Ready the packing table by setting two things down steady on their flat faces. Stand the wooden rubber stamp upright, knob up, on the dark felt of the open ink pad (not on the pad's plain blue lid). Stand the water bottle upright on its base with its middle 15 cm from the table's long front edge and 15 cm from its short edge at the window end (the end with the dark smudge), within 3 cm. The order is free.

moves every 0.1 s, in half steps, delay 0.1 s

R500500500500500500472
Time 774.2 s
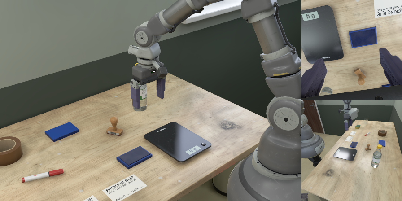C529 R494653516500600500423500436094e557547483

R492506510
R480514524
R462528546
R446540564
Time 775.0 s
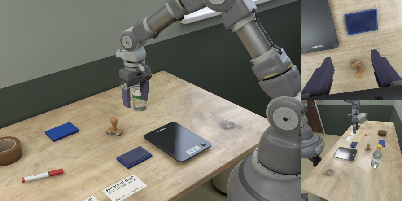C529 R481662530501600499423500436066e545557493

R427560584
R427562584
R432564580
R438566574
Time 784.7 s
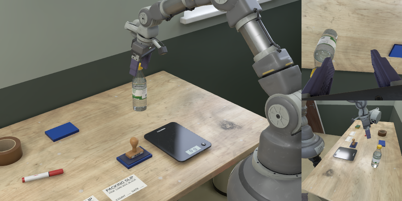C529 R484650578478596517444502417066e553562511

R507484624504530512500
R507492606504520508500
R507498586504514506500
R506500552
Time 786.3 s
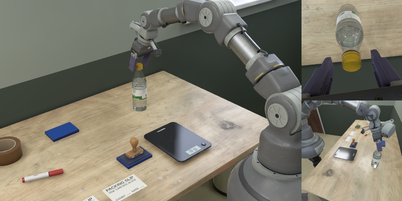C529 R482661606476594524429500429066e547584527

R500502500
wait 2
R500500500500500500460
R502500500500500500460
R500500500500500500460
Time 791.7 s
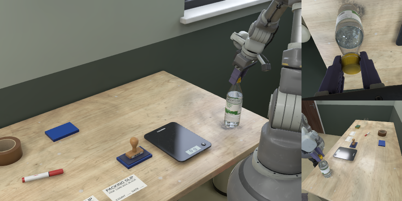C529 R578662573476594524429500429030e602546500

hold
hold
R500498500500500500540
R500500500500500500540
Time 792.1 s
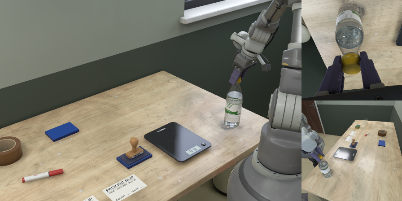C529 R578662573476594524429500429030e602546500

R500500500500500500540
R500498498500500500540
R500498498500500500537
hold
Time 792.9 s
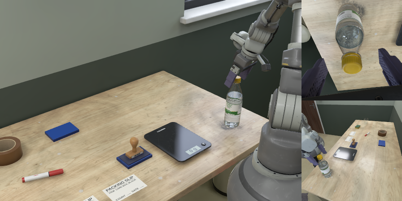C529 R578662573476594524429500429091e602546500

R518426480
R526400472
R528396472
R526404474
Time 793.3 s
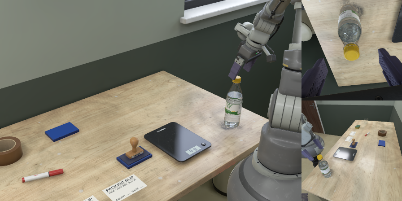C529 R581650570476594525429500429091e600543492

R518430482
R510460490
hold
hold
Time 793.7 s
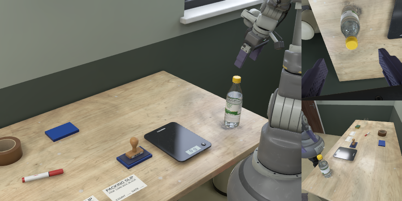C529 R584639567476594525429500429091e597539481

hold
hold
hold
hold
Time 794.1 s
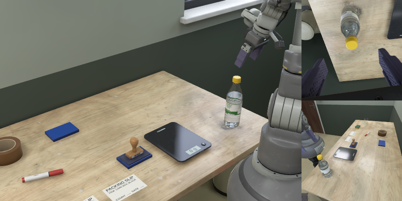C529 R584639567476594524429500429091e597539481

hold
hold
hold
hold
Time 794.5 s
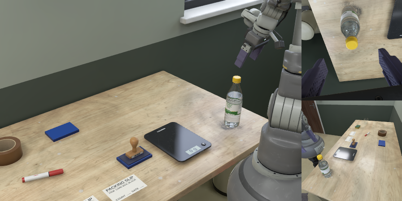C529 R584639567476594524429500429091e597539481

done
